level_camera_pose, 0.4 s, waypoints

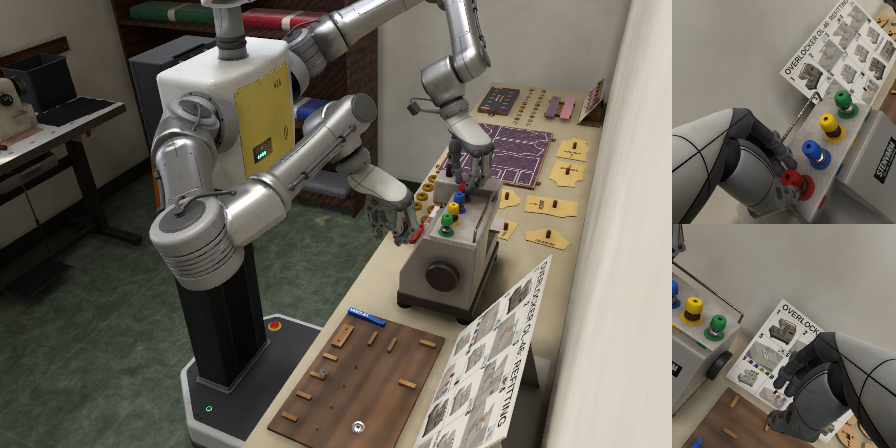R 77 602 868, 0 100 0, 90 0 -43, 25, tips 15 30 135, 26 71 136, 7 71 135, -11 43 71. L 264 621 1088, 0 100 0, -60 0 80, 17, tips 15 -31 134, 26 -64 136, 7 -66 136, -10 -44 71. Base. Camera 894, -2 55 83, 100 4 0
R519651467500600500590500457025t500500500i500500500m500500500r500500500 L566655522500600500440500580017t500500500i500500500m500500500r500500500 B500500500

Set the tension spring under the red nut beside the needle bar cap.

Rt500500499m500501500r500500501 L566655522500600500437500578000t501485496i498506497m500508497r500500495
